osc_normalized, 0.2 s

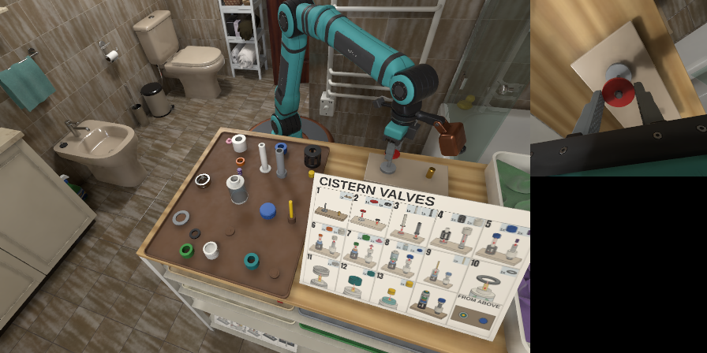R 727 218 102, 0 0 -100, -64 77 0, 43. Base. Camera 1304 -191 737, -67 2 -74, 15 98 -11

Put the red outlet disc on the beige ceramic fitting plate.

[-0.001, 0.003, -0.119, 0.000, 0.000, 0.000, 0.42, 0.000, 0.000, 0.000]
